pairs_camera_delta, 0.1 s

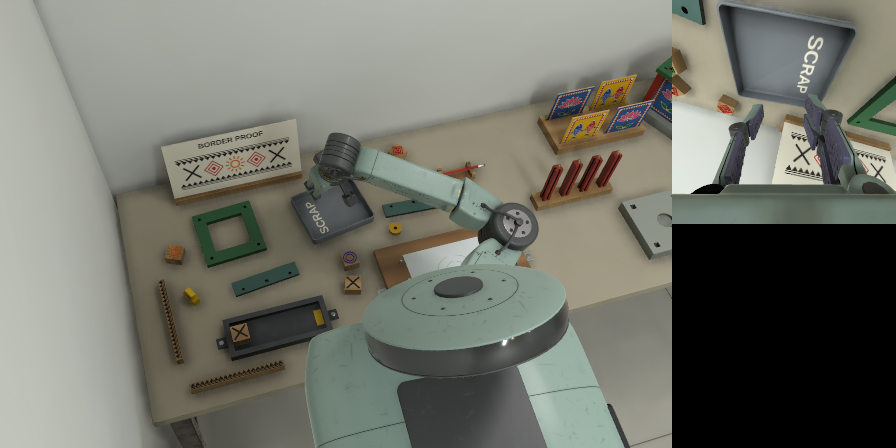R -25 -88 1660, -13 19 97, -83 51 -21, 52. Base. Camera 1446, 2 -54 -84

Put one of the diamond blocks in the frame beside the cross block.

position x=+25 y=-42 z=+29 rotation rx=-5.4 ry=+4.9 rz=+9.3 | base forward=+0 left=+0 turn_left=+0.0
